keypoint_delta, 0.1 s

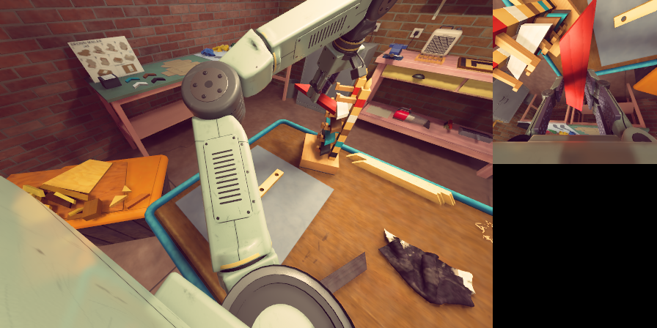R 237 219 541, -1 92 39, -91 15 -39, 36. Base. Head 29 46. Camera 562, 0 72 70, 100 0 0

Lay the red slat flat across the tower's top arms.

R525478512481504488542493522 B500500500
